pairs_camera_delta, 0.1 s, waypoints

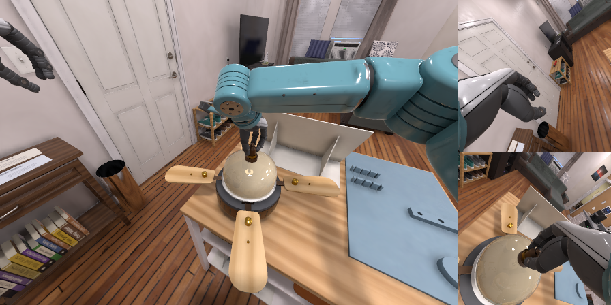R 66 -11 463, -1 78 63, 67 -47 58, 18, tips 15 30 124, 22 62 125, 3 64 126. L -388 -149 309, -1 51 86, 5 86 -51, 26, tips 15 -26 124, 21 -68 125, 5 -68 125. Base. Head 0 39. Camera 545, 0 -78 -63

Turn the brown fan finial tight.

R: position x=+1 y=+2 z=-1 rotation rx=-0.5 ry=-4.3 rz=-3.5 grip=+2 thumb thumb_x=+0 thumb_y=-1 thumb_z=+0 index index_x=+0 index_y=+2 index_z=+0 middle middle_x=+0 middle_y=+2 middle_z=+0 | L: position x=+0 y=+1 z=+0 rotation rx=-0.2 ry=+0.0 rz=+0.3 grip=-1 thumb thumb_x=+0 thumb_y=+0 thumb_z=+0 index index_x=+0 index_y=-1 index_z=+0 middle middle_x=+0 middle_y=+1 middle_z=+0 | base forward=+0 left=+0 turn_left=+0.0 | head pan=-0.8 tilt=+0.9
